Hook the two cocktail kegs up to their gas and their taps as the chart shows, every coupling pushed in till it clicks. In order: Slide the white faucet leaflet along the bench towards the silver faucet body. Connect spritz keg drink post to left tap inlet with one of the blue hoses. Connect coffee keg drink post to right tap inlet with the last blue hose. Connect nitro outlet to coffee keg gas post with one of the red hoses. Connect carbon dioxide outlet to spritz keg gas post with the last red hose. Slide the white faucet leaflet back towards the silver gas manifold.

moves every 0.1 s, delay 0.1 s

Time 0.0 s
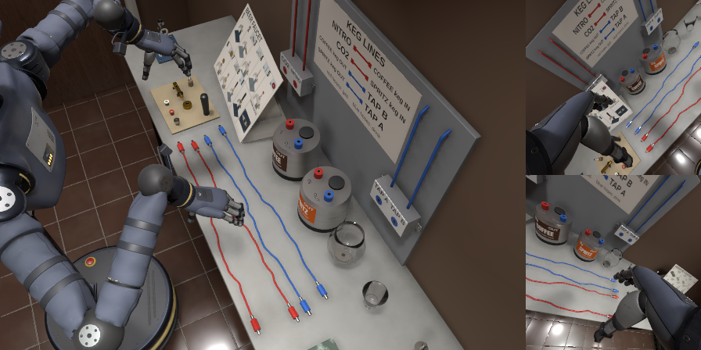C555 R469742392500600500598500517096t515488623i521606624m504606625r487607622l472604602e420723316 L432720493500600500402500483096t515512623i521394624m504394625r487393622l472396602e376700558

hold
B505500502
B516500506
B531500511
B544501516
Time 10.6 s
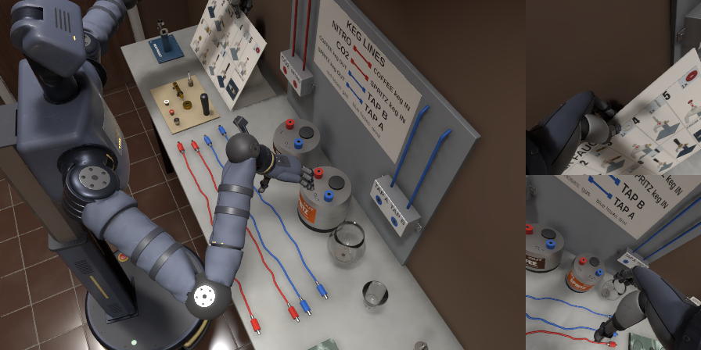C555 R512742415500600500596500527096t515488623i521606624m504606625r487607622l472604602e471723335 L477757611485599494407484466000t516458624i522445626m505446625r487444621l472438609e390712573

hold
L499499500
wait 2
Lt500492497i499507497m500502499
L500499500t500501500i500501500m500501500
Lt500502500i500498500m500498500r500498500l500498500
Lt500502500i500497500m500497500r500497500l500497500
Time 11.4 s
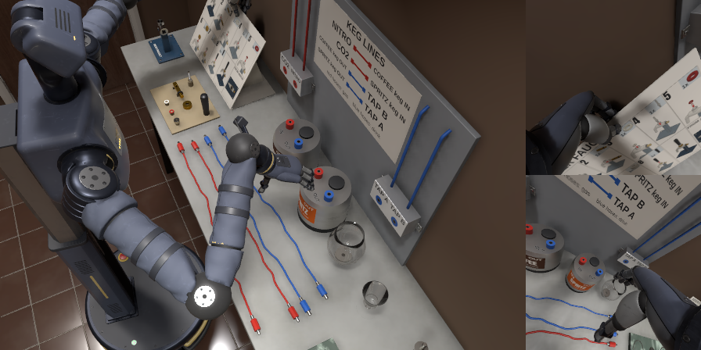C555 R512742415500600500596500527096t515488623i521606624m504606625r487607622l472604602e471723335 L477757611485599495407484466001t517460624i522444626m505445625r487444621l472438609e390712573

Lt500503500i500496500m500496500r500495500l500495500
Lt499508500i500492499m500493500r500492500l500492500
Lt499516501i500484499m500486500r500486501l500487500
Lt499515500i499487499m500487500
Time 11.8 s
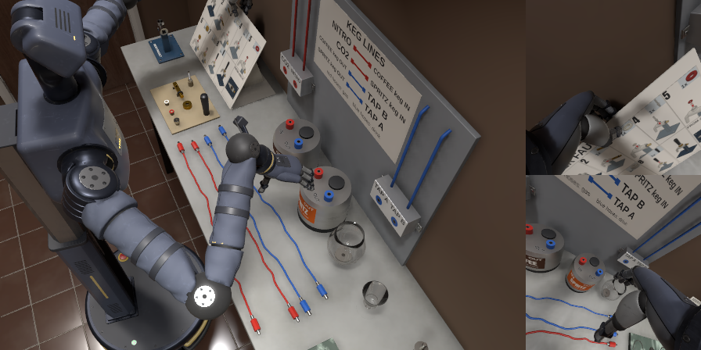C555 R512742415500600500596500527096t515488623i521606624m504606625r487607622l472604602e471723335 L477757611485599495407484466019t516469624i522434625m505436625r487434621l472428609e390712573

Lr500492501l500496500
Li499499500m499497500r500497500l500501500
Lt500502500
hold
L500498500
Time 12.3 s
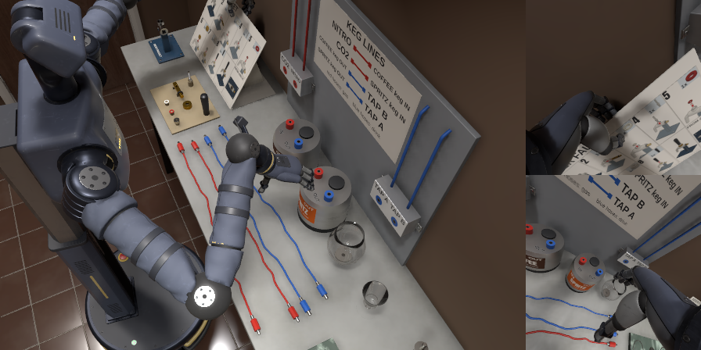C555 R512742415500600500596500527096t515488623i521606624m504606625r487607622l472604602e471723335 L477757611485599495407484466037t515479624i521427625m504427625r487427621l473424609e390712573

L501494500
L502486500
L502475500
L499467496
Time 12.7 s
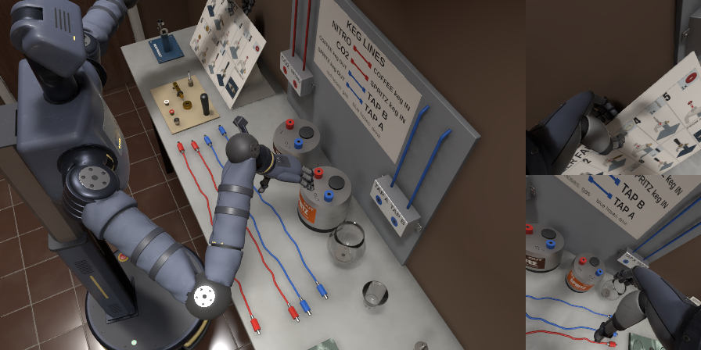C555 R512742415500600500596500527096t515488623i521606624m504606625r487607622l472604602e471723335 L477753611485599495407484466037t515479624i521427625m504427625r487427621l473424609e391710573

L495464490
L490471478
L483485465
L479496457
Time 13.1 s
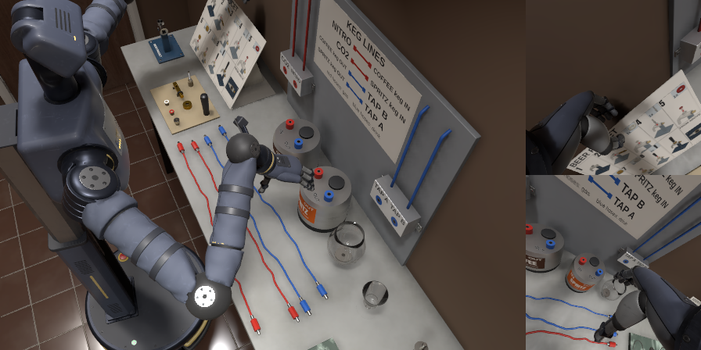C555 R512742415500600500596500527096t515488623i521606624m504606625r487607622l472604602e471723335 L475739604485599495407485466037t515479624i521427625m504427625r487427621l473424609e384707574

L479502454
L481507453
L483511454
L485514455
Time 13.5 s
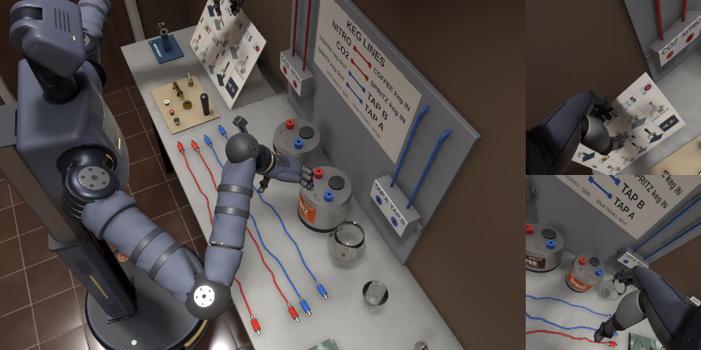C555 R512742415500600500596500527096t515488623i521606624m504606625r487607622l472604602e471723335 L466741585486599496407485466037t515479624i521427625m504427625r487427621l473424609e371707575

L487517456
L488520457
L489521459
L491519465
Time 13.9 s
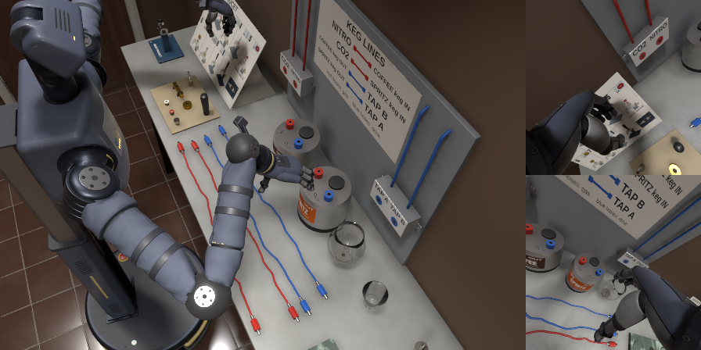C555 R512742415500600500596500527096t515488623i521606624m504606625r487607622l472604602e471723335 L461749566485599496407485466037t515479624i521427625m504427625r487427621l473424609e366706574

L494514475
L497508486
L499503494
hold
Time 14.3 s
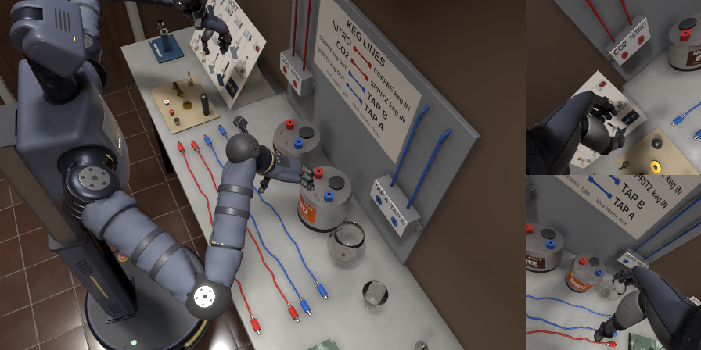C555 R512742415500600500596500527096t515488623i521606624m504606625r487607622l472604602e471723335 L459754556485599495407485466037t515479624i521427625m504427625r487427621l473424609e366707574

hold
L500499500e499496501
R500495500e499494500 L500495500e499491500
R500487500e500487500 L500487500e499485500
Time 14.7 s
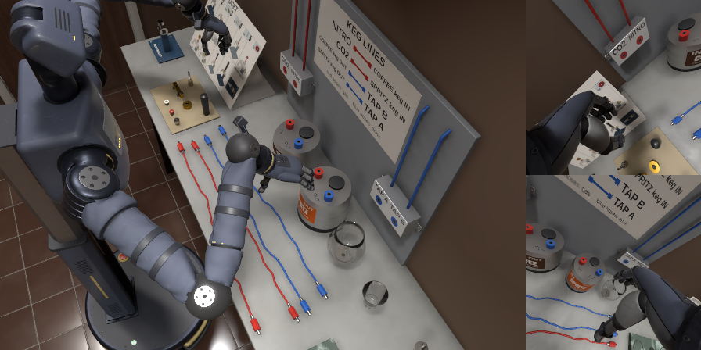C555 R512742415500600500596500527096t515488623i521606624m504606625r487607622l472604602e470722335 L459753556485599495407484466037t515479624i521427625m504427625r487427621l473424609e366705574

R499479500e501480500 L500480500e500480500
R499475499e501478500 L500474500e500479500
R500476499e501478501 L499475500e500480500
R500479500e501480501 L500479500e499481500
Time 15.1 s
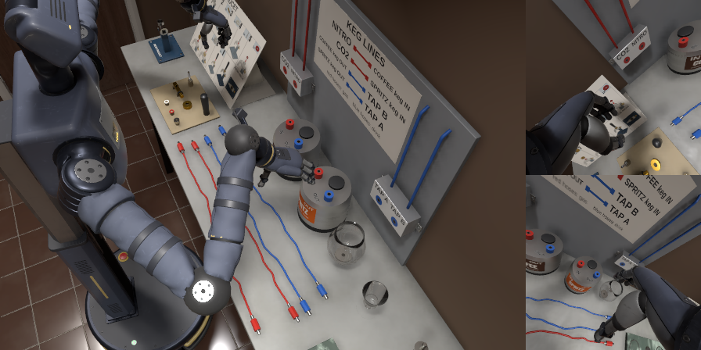C555 R512732415500600500596500527096t515488623i521606624m504606625r487607622l472604602e471713335 L459744556485599495407485466037t515479624i521427625m504427625r487427621l473424609e366696574

R500484500e499482500 L500485500e499482500
R500492500e498488499 L500492500e499486500
hold
hold
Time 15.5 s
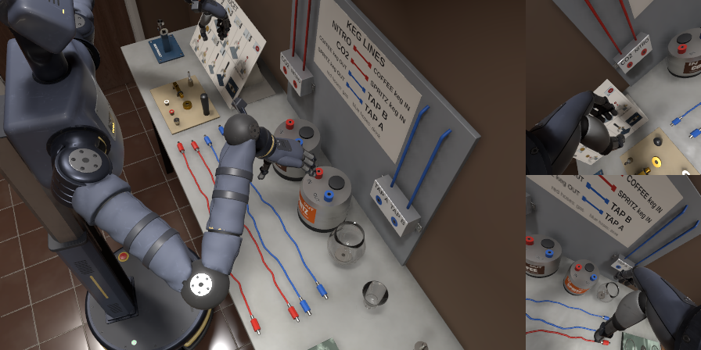C555 R512727415500600500596500527096t515488623i521606624m504606625r487607622l472604602e470708335 L459739556485599495407484466037t515479624i521427625m504427625r487427621l473424609e366691574

hold
hold
hold
Lt500503501i500496501m500503498
Lt500512502i498486502m501516488r501509497l501505499
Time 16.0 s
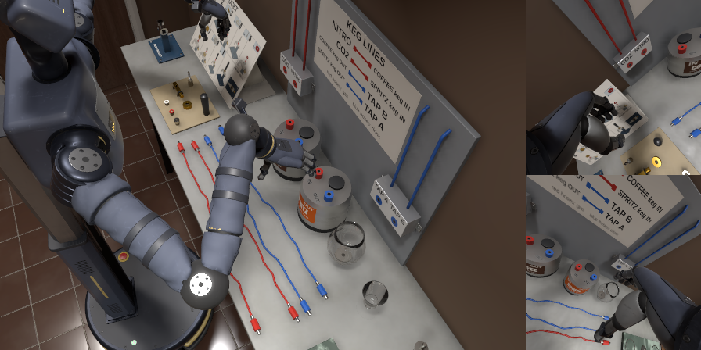C555 R512727415500600500596500527096t515488623i521606624m504606625r487607622l472604602e470708335 L459739556485599495407484466037t515479624i521427625m504427625r487427621l473424609e366691574

Lt500523501i496477501m501525472r502527480l504524491
Lt500527498i495476498m502524458r502531459l507535473
Lt500521497i496482497m501512464r501520455l505528457
Lr501506468l502511462
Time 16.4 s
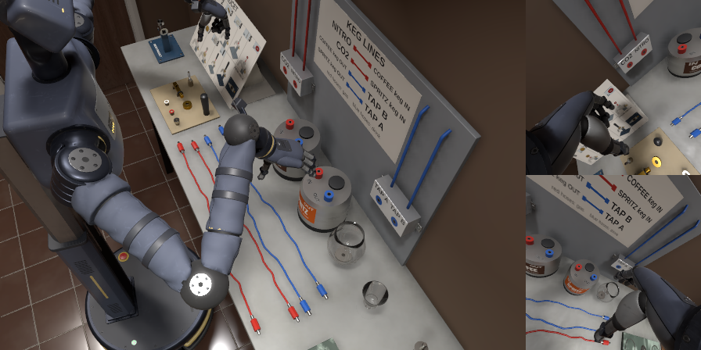C555 R512727415500600500596500527096t515488623i521606624m504606625r487607622l472604602e470708335 L459739556485599495407484466062t515505625i517401626m505456587r489458589l478456590e366691574

Lm501500493l500502482
Lm500500498r500500495
Lr500500498l500500498
Ri499500500m500495500r500499500 Ll501500498
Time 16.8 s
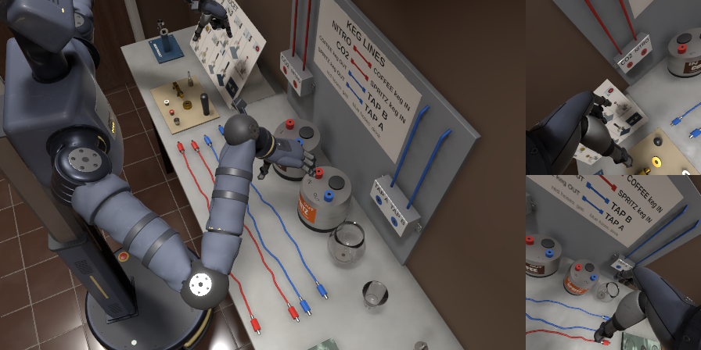C555 R512727415500600500596500527096t515488623i521606624m504606625r487607622l472604602e470708335 L459739556485599495407484466071t515512623i515396624m506456575r490460567l479462562e366691574

Ri497500500m500471496r500482501l500495503
Ri495500500m501447477r501452490l503467506 Ll500499499
Rm502448460r502438461l507440489 Ll500499499
Ri497500500m502470456r502457450l507444460
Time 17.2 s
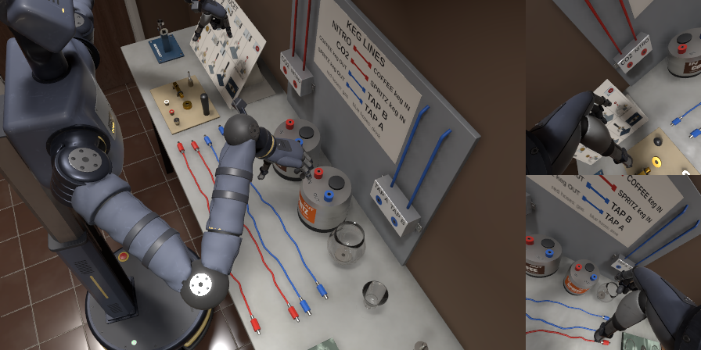C555 R512727415500600500596500527076t515488623i517604624m505553603r488556609l476567607e470708335 L459739556485599495407484466071t515512623i515396624m506456575r490460566l479461560e366691574

Rl502472455
Rm500499489r501498481
Rm500499497l500502491
Rr500500495l501500496
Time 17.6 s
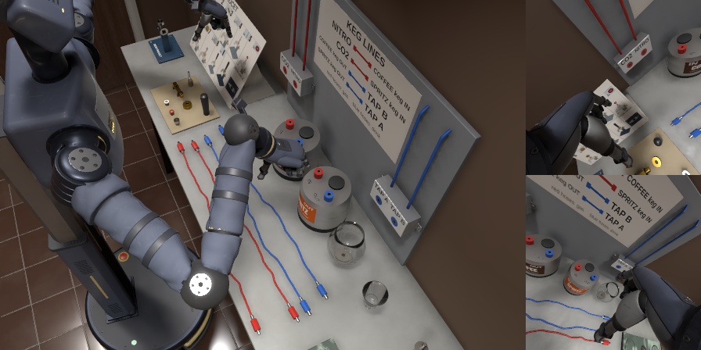C555 R512727415500600500596500527072t515488623i515605624m506544575r490540568l478539563e470708335 L459739556485599495407484466071t515512623i515396624m506456575r490460566l479461560e366691574

R500500501
R499502503502500501500
R497503507505500502500
R495505511507500504500e499501499
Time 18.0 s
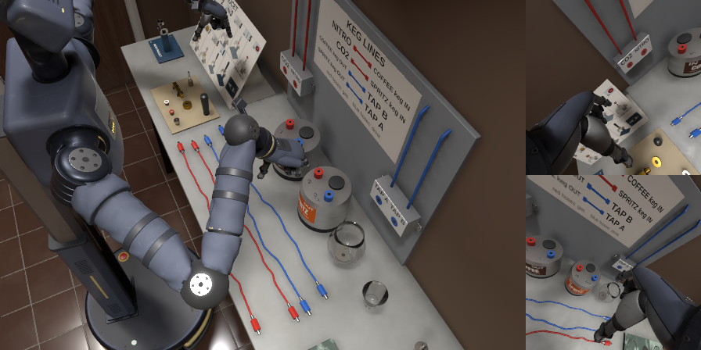C555 R511728417498600503596501527072t515488623i515605624m506543575r490540566l479539560e470709335 L459739556485599495407484466071t515512623i515396624m506456575r490460566l479461560e366691574

R493506515510500505500e498502498
R492507518512501506500e498502498
R489507521515501508500e497503498
R487507524517502511500e497504498
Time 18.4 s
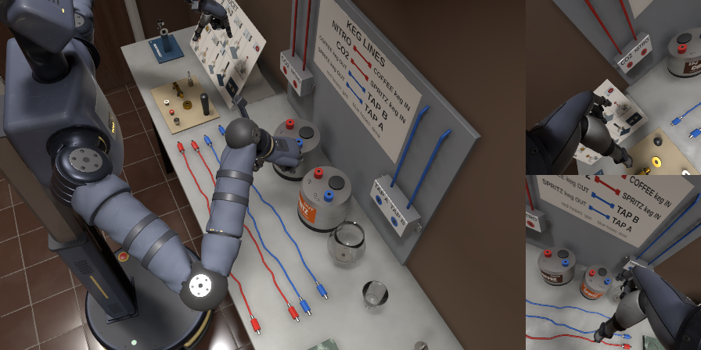C555 R507730425489597521596505527072t515488623i515605624m506543575r490540566l479539560e470710334 L459739556485599495407484466071t515512623i515396624m506456575r490460566l479461560e366691574

R485506526520503513500e496504498
R483504529522503515500e495505496
R481501529524505518500e495505497
R481498529525507521500e494506495
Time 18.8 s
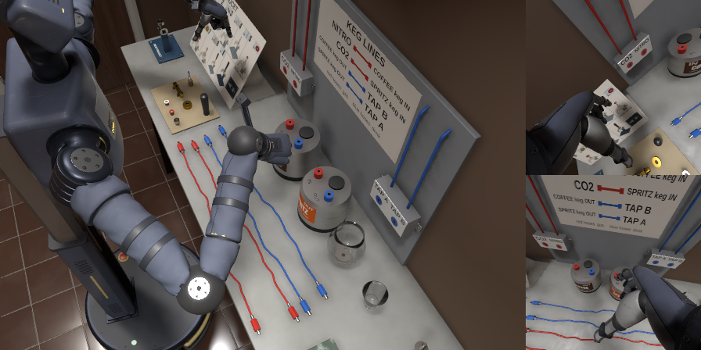C555 R499732439470581550595519526072t515488623i515605624m506543575r490540566l479539560e468712333 L459739556485599495407484466071t515512623i515396624m506456575r490460566l479461560e366691574

R481494529527508523500e494506496 L500500500
R483490528528509526500e494506496
R485486524529511530500e493506496
R490482520530512533500e492507495
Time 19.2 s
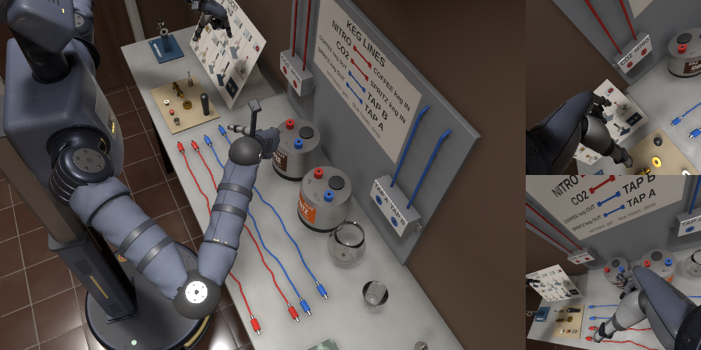C555 R490726452455538581585546526072t515488623i515605624m506543575r490540566l479539560e465714331 L459739556485599495407484466071t515512623i515396624m506456575r490460566l479461560e366691574

R496479516530513536500e492507495
R503476511531515538500e492507495
R510475506531516539500e493507497
R518475501532516540500e494508498
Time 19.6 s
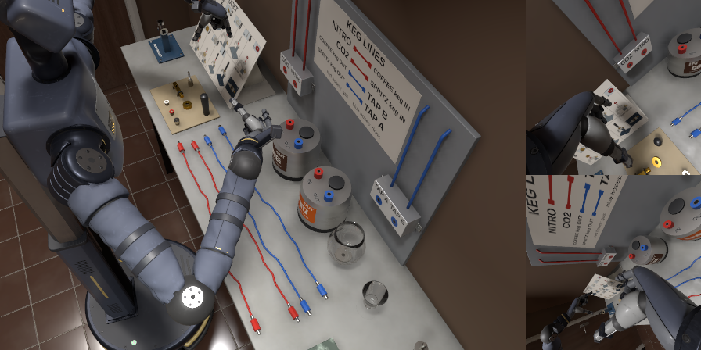C555 R492713458471475592557573538072t515488623i515605624m506543575r490540566l479539560e462717330 L459739556485599495407484466071t515512623i515396624m506456575r490460566l479461560e366691574

R525474495533516541500e496508500
R530475489535515541500
R534478484536515540500
R537481479537515539500e501506505
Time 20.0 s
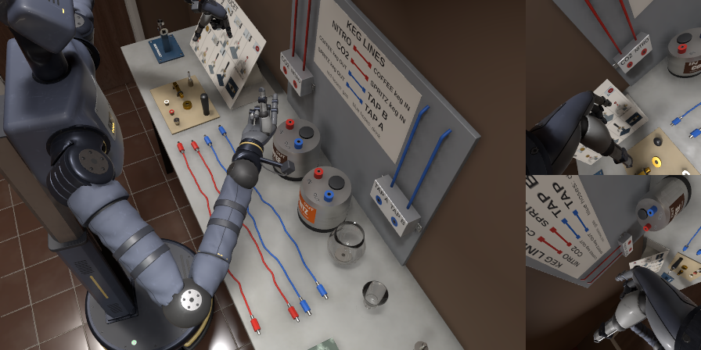C555 R507701453523430567521571567072t515488623i515605624m506543575r490540566l479539560e461721330 L459739556485599495407484466071t515512623i515396624m506456575r490460566l479461560e366691574

R538484476538515538500e502509508
R537490473539514536500e503511510
R535496471540513534500e504510512
R531503470540513532500e505510513
